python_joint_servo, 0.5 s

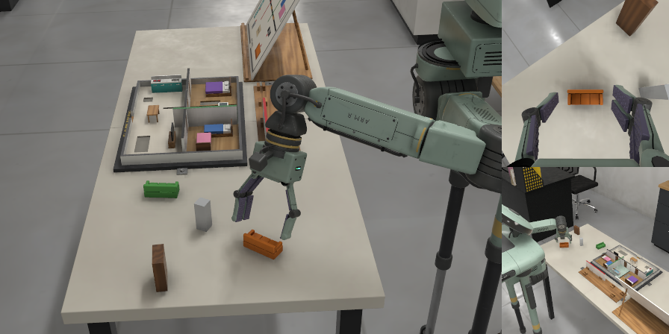R joints -93 101 75 123 97 93 -82, 626 274 60, 26 33 -91, 79 -61 0, 88. Torso joints 557. Camera 661 1231 838, -1 -83 -56, -100 4 -3
arm.servo_j([-1.622, 1.765, 1.312, 2.140, 1.700, 1.627, -1.434])
arm.gripper.move(0.088)
torso.move(0.557)

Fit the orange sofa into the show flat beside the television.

arm.servo_j([-1.622, 1.734, 1.374, 2.165, 1.759, 1.598, -1.466])
